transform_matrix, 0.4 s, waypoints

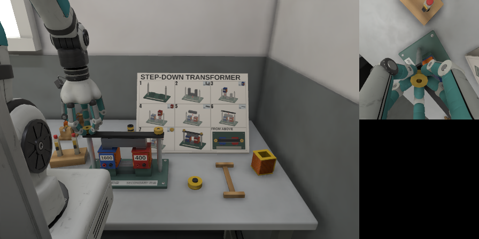R 422 34 168, 0 -1 -100, 3 -100 0, 22, tips 0 -19 145, 18 -6 146, 12 15 145, -11 15 146, -18 -6 145. Base. Camera -178 -231 486, 90 -1 -43, 0 -100 1
matrix: 0.999 0.035 -0.005 0.422 0.035 -0.999 -0.005 0.034 -0.005 0.005 -1.000 0.168; gripper: 0.022; thumb: 0.000 -0.019 0.145; index: 0.018 -0.006 0.146; middle: 0.012 0.015 0.145; ring: -0.011 0.015 0.146; little: -0.018 -0.006 0.145
base: 0.000 0.000 0.000

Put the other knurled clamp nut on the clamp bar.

matrix: 0.696 -0.718 -0.005 0.422 -0.718 -0.696 -0.003 0.034 -0.001 0.006 -1.000 0.168; gripper: 0.007; thumb: 0.000 -0.005 0.137; index: -0.004 -0.001 0.132; middle: -0.001 0.000 0.134; ring: 0.000 -0.004 0.133; little: 0.002 0.000 0.134
